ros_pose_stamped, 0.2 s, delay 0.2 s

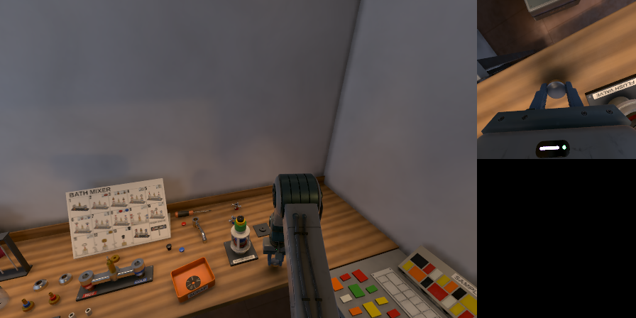R 585 -118 39, 1 0 -100, 22 98 1, 36. Base. Camera 14 135 838, 88 -15 -45, -16 -99 0
pose: {position: {x: 0.5851, y: -0.1177, z: 0.0386}, orientation: {x: 0.111, y: 0.994, z: 0.003, w: 0.002}}
gripper: {position: 0.0362}
base: {forward: 0.0000, left: 0.0000, turn_left: 0.000}

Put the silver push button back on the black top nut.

pose: {position: {x: 0.6069, y: -0.0913, z: 0.1269}, orientation: {x: 0.082, y: 0.997, z: 0.003, w: 0.003}}
gripper: {position: 0.0263}
